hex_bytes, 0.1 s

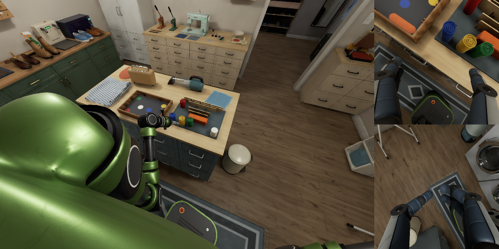R 723 650 -77, 19 91 -37, -73 -12 -68, 14, tips 0 -16 145, 12 15 146, -12 15 146. L -137 696 525, -6 86 50, 99 -1 12, 126, tips 0 75 145, 12 -74 147, -12 -74 147. Base. Head 32 53. Camera 854, 0 80 60, 100 0 0

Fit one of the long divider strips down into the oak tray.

800800800800800800E2D800800800800800800800800800800800800800800800000800800800800800800800800800826863811800800
